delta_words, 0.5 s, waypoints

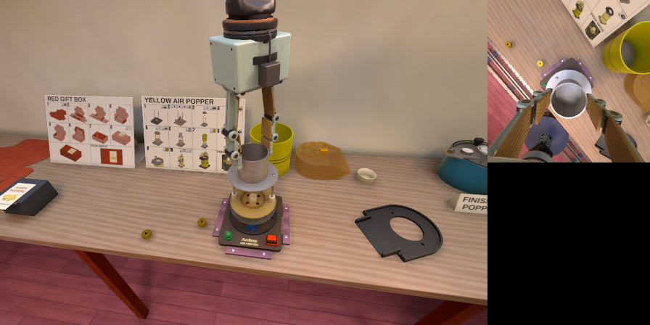R 10 300 421, 0 100 0, 80 -1 60, 77. Base. Camera 545, -2 62 78, 100 3 0

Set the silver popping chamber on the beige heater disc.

R right 1 down 14 close 9
